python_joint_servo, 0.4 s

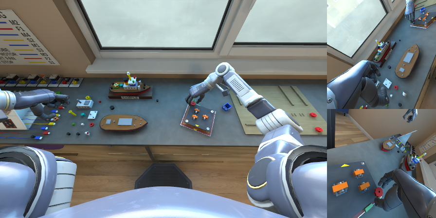R joints 41 63 -75 61 96 -85 -85, 516 -188 60, 0 0 -100, -18 98 0, 34, tips 15 22 125, 24 71 125, 6 71 125, -10 40 66, -21 39 59. L joints 102 64 -59 106 92 -94 -31, 344 420 232, 0 -1 -100, -88 48 0, 21, tips 17 -22 107, 17 -72 108, 6 -43 74, -10 -40 66, -21 -39 60. Torso joints 564. Base. Head 0 57. Camera 103 0 632, 54 0 -84, 0 -100 0
right.servo_j([0.720, 1.100, -1.313, 1.067, 1.683, -1.489, -1.490])
right.gripper.move(0.034)
right.move_thumb(0.015, 0.022, 0.125)
right.move_index(0.024, 0.071, 0.125)
right.move_middle(0.006, 0.071, 0.125)
right.move_ring(-0.010, 0.040, 0.066)
right.move_little(-0.021, 0.039, 0.059)
left.servo_j([1.783, 1.116, -1.029, 1.854, 1.599, -1.636, -0.540])
left.gripper.move(0.021)
left.move_thumb(0.017, -0.022, 0.107)
left.move_index(0.017, -0.072, 0.108)
left.move_middle(0.006, -0.043, 0.074)
left.move_ring(-0.010, -0.040, 0.066)
left.move_little(-0.021, -0.039, 0.060)
torso.move(0.564)
base.move(0.000, 0.000, 0.000)
head.move(0.000, 1.000)

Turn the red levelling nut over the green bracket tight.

right.servo_j([0.450, 1.217, -1.340, 0.730, 1.716, -1.801, -2.108])
right.move_index(0.024, 0.070, 0.125)
right.move_little(-0.021, 0.039, 0.060)
left.servo_j([1.786, 1.116, -1.028, 1.857, 1.601, -1.637, -0.539])
left.move_middle(0.006, -0.043, 0.075)
left.move_ring(-0.010, -0.041, 0.067)
left.move_little(-0.021, -0.038, 0.059)
